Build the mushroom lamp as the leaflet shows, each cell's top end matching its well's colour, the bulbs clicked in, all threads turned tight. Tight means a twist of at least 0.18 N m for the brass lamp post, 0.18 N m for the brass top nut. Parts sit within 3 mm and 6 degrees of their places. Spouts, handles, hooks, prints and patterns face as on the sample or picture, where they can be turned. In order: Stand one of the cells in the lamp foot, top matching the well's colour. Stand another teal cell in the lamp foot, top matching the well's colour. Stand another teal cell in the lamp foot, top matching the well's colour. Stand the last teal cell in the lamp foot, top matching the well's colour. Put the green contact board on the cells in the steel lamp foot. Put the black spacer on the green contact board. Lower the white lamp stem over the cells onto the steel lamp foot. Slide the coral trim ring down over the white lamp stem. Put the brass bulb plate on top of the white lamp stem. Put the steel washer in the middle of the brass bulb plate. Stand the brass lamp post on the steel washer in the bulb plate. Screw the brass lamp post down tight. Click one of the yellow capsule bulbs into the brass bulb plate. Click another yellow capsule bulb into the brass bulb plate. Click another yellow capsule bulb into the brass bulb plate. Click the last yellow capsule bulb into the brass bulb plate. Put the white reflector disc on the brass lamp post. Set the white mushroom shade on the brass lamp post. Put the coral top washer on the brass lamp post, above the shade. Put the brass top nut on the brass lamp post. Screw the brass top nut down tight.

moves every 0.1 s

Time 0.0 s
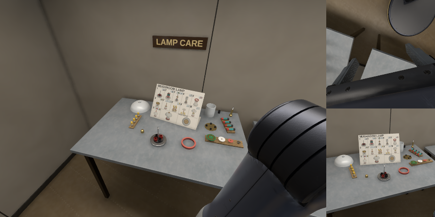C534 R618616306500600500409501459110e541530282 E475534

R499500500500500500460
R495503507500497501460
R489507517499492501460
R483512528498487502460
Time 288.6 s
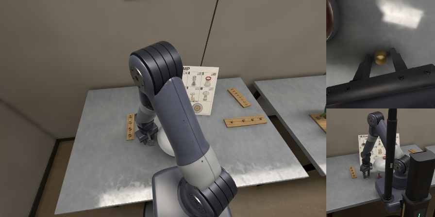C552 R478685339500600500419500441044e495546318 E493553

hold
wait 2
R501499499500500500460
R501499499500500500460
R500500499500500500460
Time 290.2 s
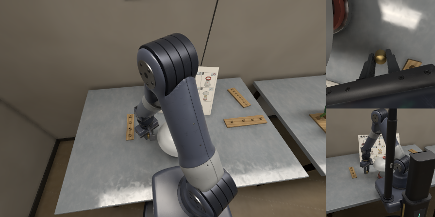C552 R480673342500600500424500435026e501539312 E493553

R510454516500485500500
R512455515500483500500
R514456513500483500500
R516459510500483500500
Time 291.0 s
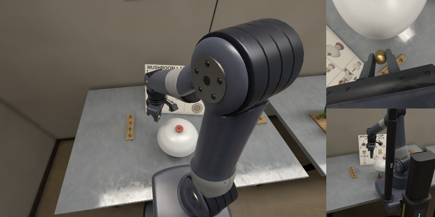C552 R494638348499600500465500406026e522525291 E493553

R527472486500483499500
R529473482500482500500
R531476478500482500500
R532480474500483500500
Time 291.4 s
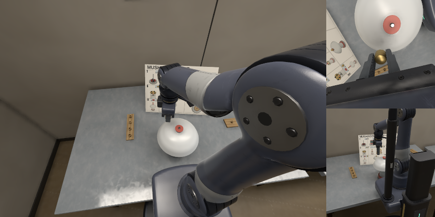C552 R506627339499600500491500400026e531523275 E493553

R532485472500483500500
R528494475500485499500
R519506482500490499500
R510510490499495500500
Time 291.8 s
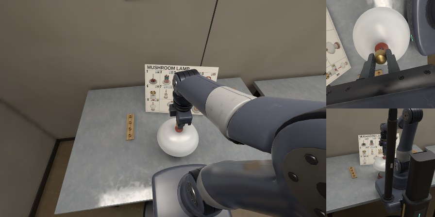C552 R516626330500600500510500401026e536523261 E493553

hold
R501501500
hold
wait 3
R500500501
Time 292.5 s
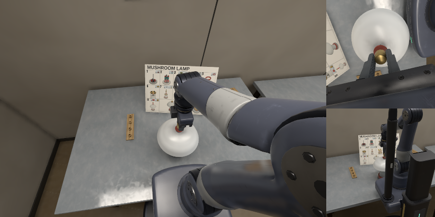C552 R517627330499600500511500401026e535523261 E493553

hold
hold
R500500500
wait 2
R500502500
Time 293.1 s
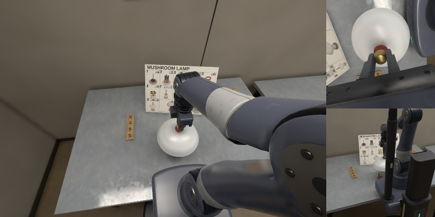C552 R516627330499600500511500401026e535523261 E493553

R500505500
R500506500500500499500
R501506500
hold
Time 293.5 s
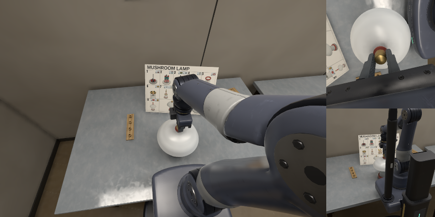C552 R517630330500600500511500401026e535523263 E493553

R500501500
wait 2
R500501501
R500503501
hold
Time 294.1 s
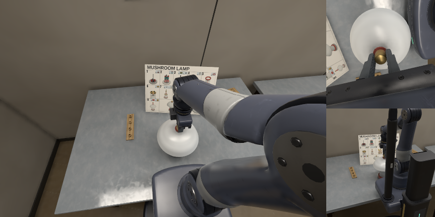C552 R516630330500600500510500401026e535523264 E493553

hold
R500502500501524500500
R500501500501548500500
R500501500500558500500
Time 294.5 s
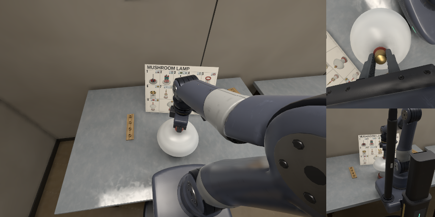C552 R516630330500600500467500406026e535523263 E493553

R500501500500559500500
R500501500500559500500
R500501500500558500500
R500501500500559500500
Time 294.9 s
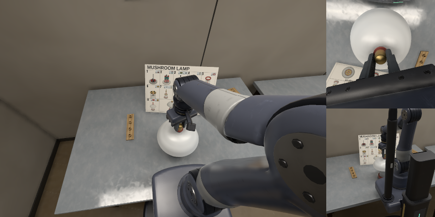C552 R516630329500600500407500464026e535523263 E493553

R500501500500560500500
R500501501500560500500
R500501501500559500500
R500501501500559500500
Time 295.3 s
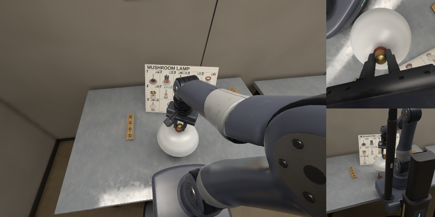C552 R516630329499600500413499549026e535523263 E493553

R500501501500559499500
R500501501500559499500
R500501501500560500500
R500501501500559500500
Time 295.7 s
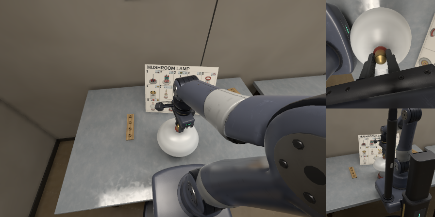C552 R516631330499600500481499598026e535523263 E493553

R500501501500558500500
R500501501500559500500
R500501501500559500500
R501501501500560500500
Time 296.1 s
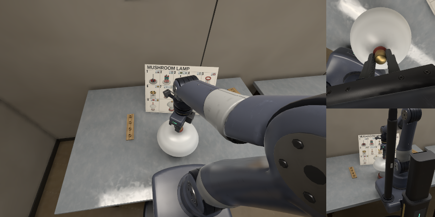C552 R516631330500600501563500578026e535523263 E493553

R501501501500556500500
R500501501500535500500
R500501501500514500500
hold
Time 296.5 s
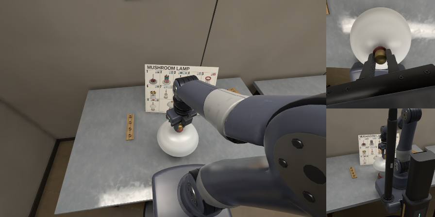C552 R516631330500600501589500545026e535523263 E493553

hold
R500501500500500500510
R500501500500500500509
hold
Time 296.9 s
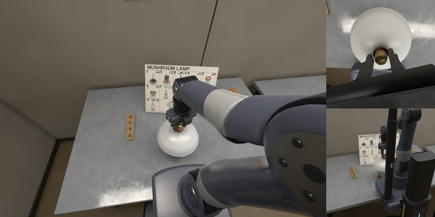C552 R516631330500600501589500545035e535523263 E493553

R501500500
R501500500500496500500
R501500500500477500500
R500500500500456500500
R500500500500446500500
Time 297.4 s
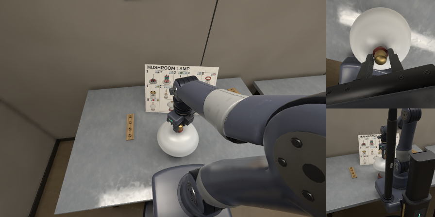C552 R516631330500600501569500572035e535523263 E493553

R501500500500444500500
R501499500500443500500
R501499500500443500500
R500500500500444500500
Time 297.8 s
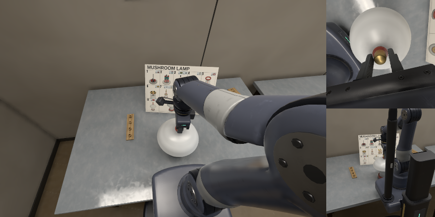C552 R516631330500600501491499600035e535523263 E493553

R500500500500443500500
R500500500500442500500
R501500500500444500500
R501500500500443500500
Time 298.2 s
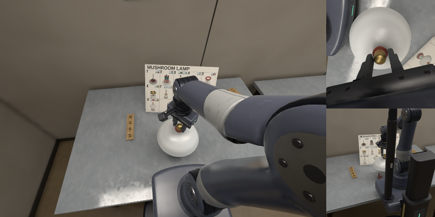C552 R516631330500600501420499560035e535523263 E493553

R501499500500443500500
R500499500500443500500
R500500500500443500500
R501500500500443500500
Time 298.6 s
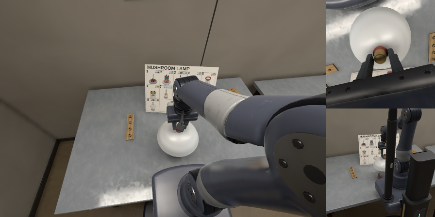C552 R516631330499600501402500479035e535523263 E493553

R501500500500443500500
R500500500500443500500
R500500500500443500500
R501499500500443500500
